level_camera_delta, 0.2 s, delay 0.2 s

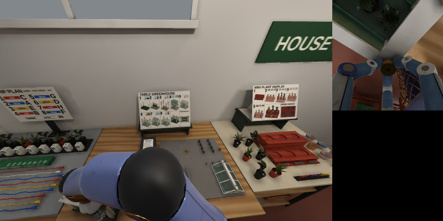R -277 623 148, -1 100 0, 100 1 -5, 22, tips 0 -18 146, 18 9 147, -17 9 147. Base. Camera 805, 0 58 81, 100 0 0

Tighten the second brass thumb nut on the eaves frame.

R501500498500457499507t500496500i503503500m496503500 B500500500
